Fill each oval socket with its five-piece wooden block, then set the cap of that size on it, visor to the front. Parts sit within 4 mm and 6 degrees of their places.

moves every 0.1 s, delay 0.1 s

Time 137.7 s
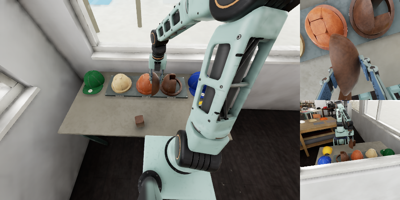C558 R515627370500600499600500492050e540508303

R555494530500499500500
R556495531500499499500
R555496531501499499500
R555496531501499500500
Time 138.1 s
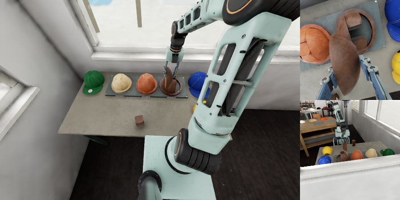C558 R539625384499600498600500494050e550513309

R551499528501499500500
R541504523
R527515515501499499500
R514529508
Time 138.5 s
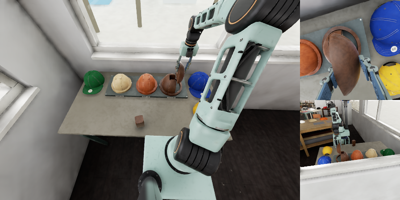C558 R561625396499600499600501495050e558521316

R506544504
R501554501e509522518
R499551499
R499539498
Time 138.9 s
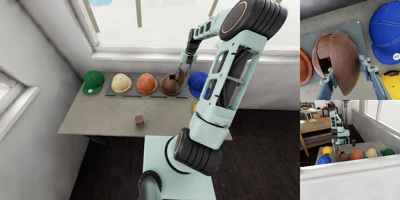C558 R565643398500600499600500496050e562529323

R499522499
hold
R500500500
hold
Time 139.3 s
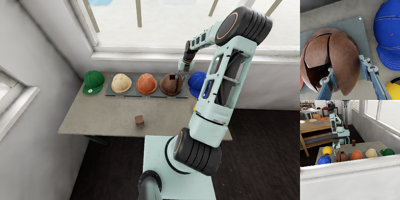C558 R565654398500600499600500496050e563534326

hold
R498500500
R497501500
R495502501499500501500
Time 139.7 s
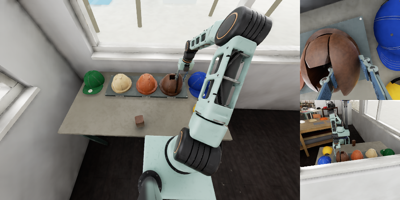C558 R564654398500600500600500496050e563534327

R495502501
R495502501
R495502501
R497503500
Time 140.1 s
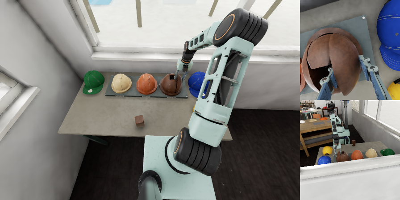C558 R562656398499600499600501496050e563535328

R499504500
R500505500
R500505500
R500504500
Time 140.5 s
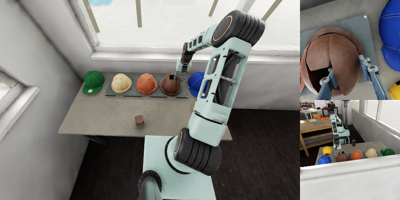C558 R562658399499600499600501496050e562536329

R501504500
R501505500
R501505500
hold
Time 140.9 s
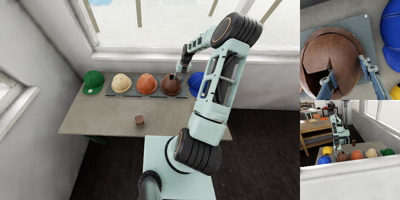C558 R562661398499600498600501496050e563538329

R500501500
hold
hold
R500499500
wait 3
R500500500500500500512
hold
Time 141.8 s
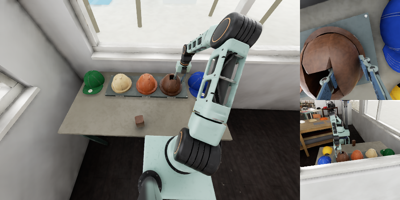C558 R562661398499600498600501496050e563538330

hold
hold
R500496500
R500486500
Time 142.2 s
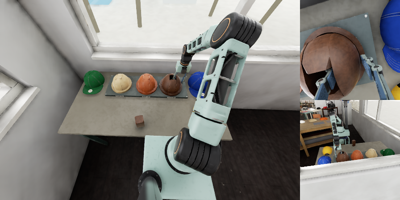C558 R562661399499600498600501496062e563538330

R500472500
R500457500
R499451502500498500500
R496460504500496500500
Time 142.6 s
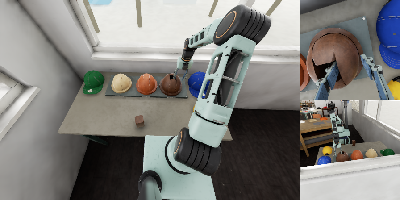C558 R562649399499600499600501496062e562532326

R490474508500491500500
R481488514499484500500
R474498518499479500500
R470502517500478500500
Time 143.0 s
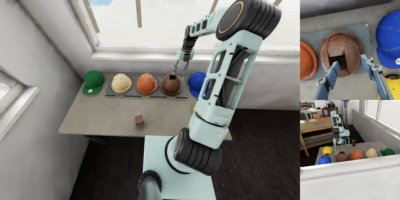C558 R558636402499600499599501510062e559529324

R469502512501479500500
R468502507501480500500
R466502502500481500500
R461502497500480500500
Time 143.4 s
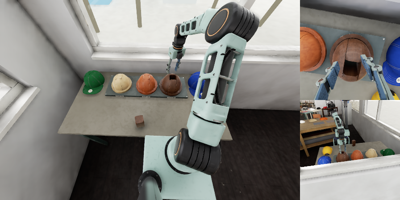C558 R544637408500600499591501541062e555533329

R459502492501480500500
R459501486501480500500e491493497
R460501480500481500500
R461501475500483501500
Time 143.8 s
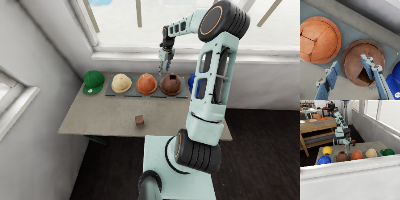C558 R527638404500600499575500567062e550531329

R461501470500483501500
R461501463500483500500
R462501458500483500500
R464501453500483500500
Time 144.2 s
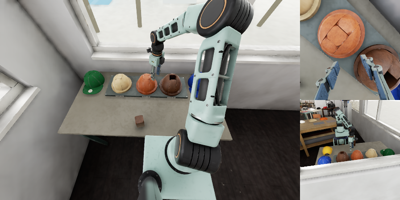C558 R510639392500600500555500584062e545525324

R467501450499483501500
R469501447499484501500
R473501446499485500500
R476501444499484500500e494485480
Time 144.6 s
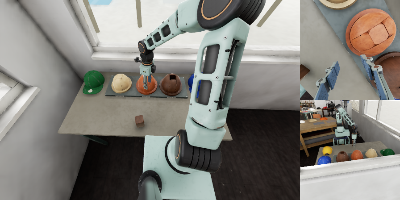C558 R496639370500600500532500595062e540517316

R480501442499484500500e496485479
R485501442499485501500
R487501441499486501500
R490502440499485500500
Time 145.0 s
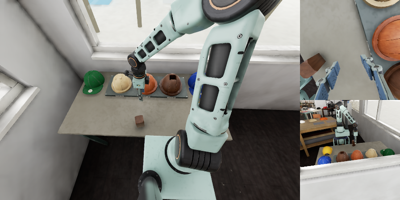C558 R487640346500600500509500600062e537510306

R494502441499485500500
R498504444499486500500
R501506450499487500500
R501510465499491501500
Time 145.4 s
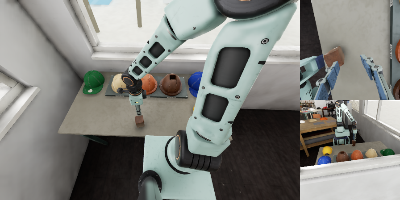C558 R484641320500600501487500599062e533504294

R501511480499495501500
hold
R500502498499499500500
hold
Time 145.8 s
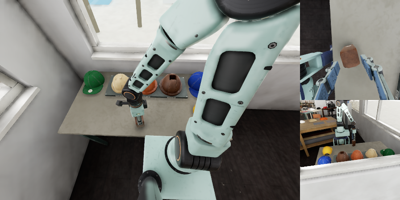C558 R485645310500600500478500597062e531503291

hold
R498506501500500499503
R497513501
R498515501
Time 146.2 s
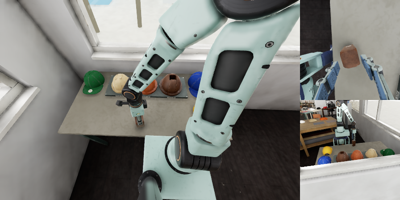C558 R484646310500600500477500597065e531503293

R500512501
hold
R500502499500500500500
hold
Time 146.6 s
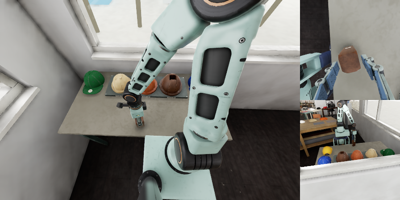C558 R484651310501600500477500597065e528506298

R500500500
R500500500500500500470
R500500500
hold
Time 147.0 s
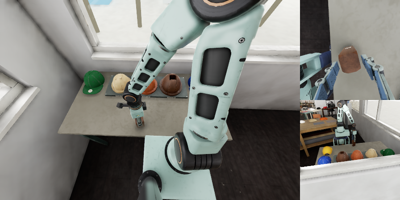C558 R484651310501600500477500597064e527506298

hold
hold
hold
R500498500
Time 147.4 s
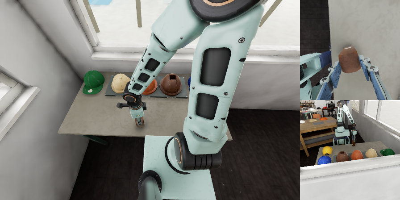C558 R484651310501600500477501597050e528506298

R500492500
R500484501
R499473505
R498466511500501500500
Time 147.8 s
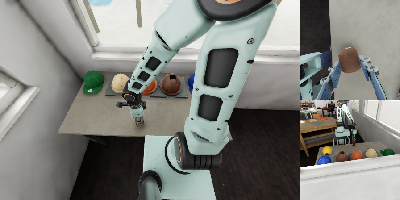C558 R484647310501600500477500597050e530504295

R497468523
R497474536500501500500
R498478549500502500500e512506518
R499481556500503500500e512510527
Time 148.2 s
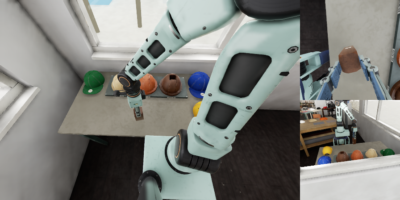C558 R483634320501600500478501598050e535501289

R503483560
R506483560501502500500
R510483558501503500500
R513482558501503500500
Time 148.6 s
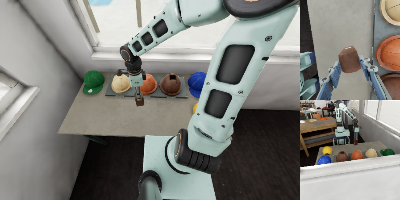C558 R484626344501600498482502598050e540507300

R516482557501502500500
R520482556502502500500
R523483554502503500500
R527483553501503500500
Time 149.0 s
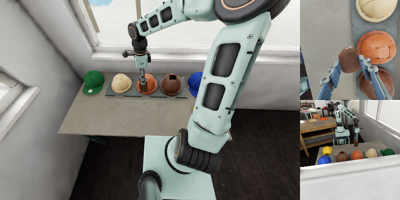C558 R491619369500600499485501599050e544513310

R530487550501503500500
R533492546501503500500e511519520
R534495540501503500500e512519518
R536497536501503500500
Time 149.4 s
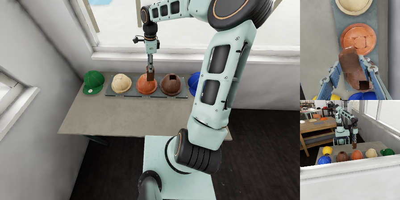C558 R503613390500600499490501599050e548520319

R536497528501503500500
R536497522501503499500
R535497516501503499500
R535497511500503500500
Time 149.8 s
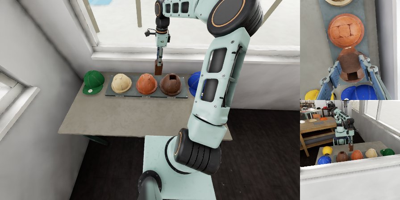C558 R519611403500600499494501600050e552526324

R534496505500502500500
R534496499500503500500
R533497493500504499500
R532497489500503499500
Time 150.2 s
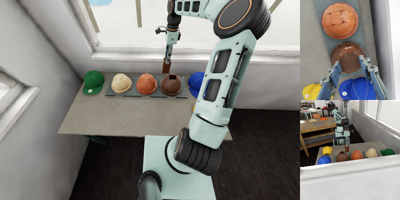C558 R534610406500600499499501600050e558527323

R529499486500503500500
R525502485500503500500
R516510489500502500500
R508515494
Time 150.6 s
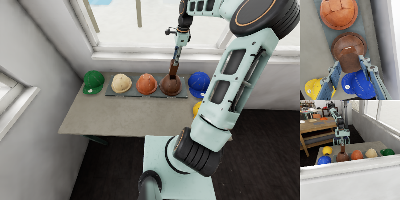C558 R547610400500600500503500600050e563523316

R502512498
R500504499
hold
hold
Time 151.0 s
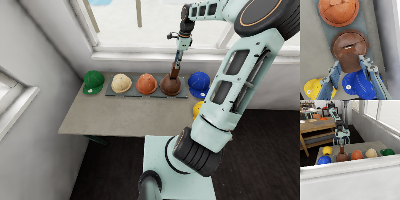C558 R549615399500600500504500600050e565523316

R499504500e504503501
R499509500
R500512500
R499513500
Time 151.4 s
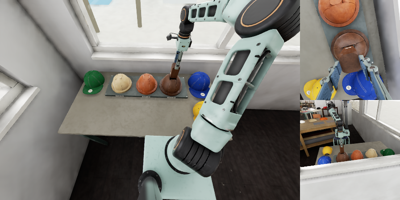C558 R549617399500600500504500600050e566524316

R499520499
R500528499
R501532500
R500533500
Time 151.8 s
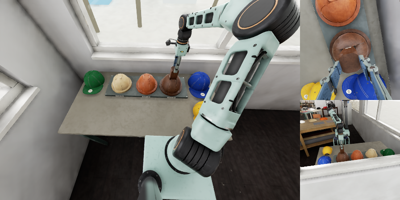C558 R548625399500600500504500600050e567526318

R500529500
R500524500
R500517500
R500513500
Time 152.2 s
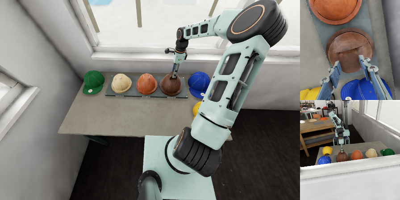C558 R548638399500600500504500600050e568531322

R500510500
R500508500
R500505500
hold
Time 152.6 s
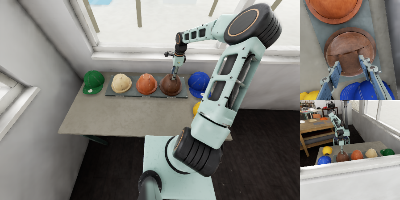C558 R549643399500600500504500600050e568533324

hold
R500501500500500500540
R500501500500500500540
R500501499500500500540
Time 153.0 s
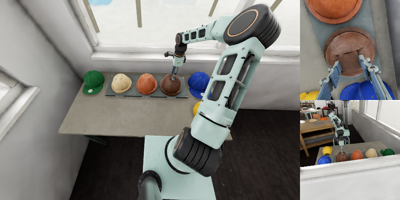C558 R549644399500600500504500600054e568533324

R500501499500500500540
R500500500500500500540
R500500500500500500540
R500500500500500500540
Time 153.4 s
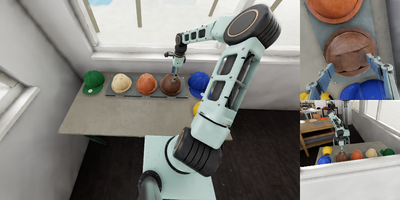C558 R549644399500600499504501600091e568533324

R500500500500500500540
R500500500500500500531
hold
hold
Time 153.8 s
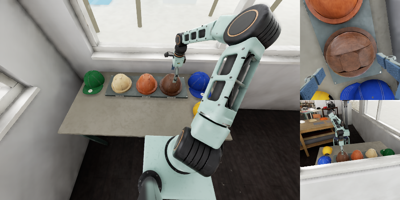C558 R549644399500600499504501600138e568533324

hold
R501494501500501500500
R504484501500503500500
R512479502501508500500
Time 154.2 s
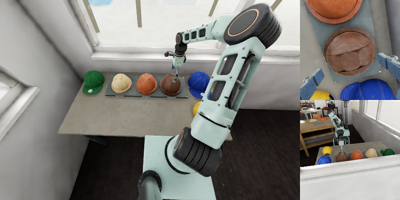C558 R549642399500600499505501600138e568533324

R523482504502516500500
R538489506502525500500
R552496507503534499500
R559499508504539498500e511502496
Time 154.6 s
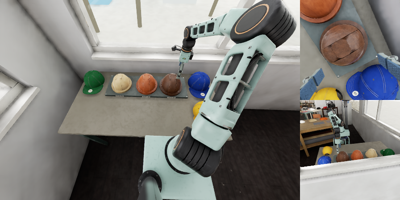C558 R561636401501600502534498594138e569530320

R562500509504542497500
R563500509503542497500
R562500509503541496500
R560501509502540496500
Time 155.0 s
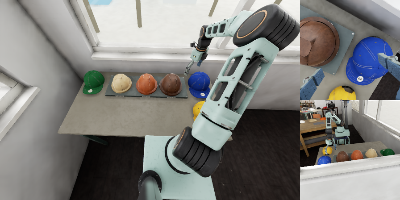C558 R588635404507600505582492556138e573532320

R556502508502538496500
R546506506501531496500
R532510505500521497500
R516510503500511498500
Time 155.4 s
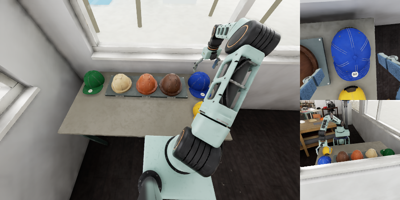C558 R610637407513599501599487508138e575541326

R506506501
hold
hold
R500500501500500499500
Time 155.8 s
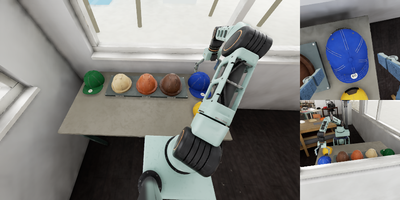C558 R613639408514599500599486502138e576545328

hold
hold
R500513499
R501527499
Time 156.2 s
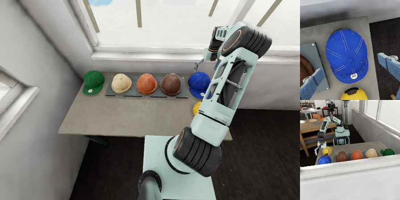C558 R613640408515599500599485502138e576545328

R501540499
R500542500
R499533500
R499521500
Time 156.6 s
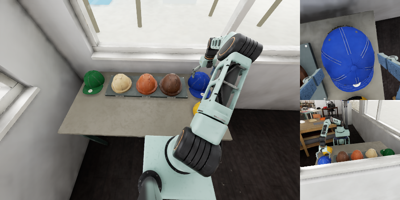C558 R613656407515599499599485502138e577551331

R500509500e505505499
R500503500e504501497
hold
hold
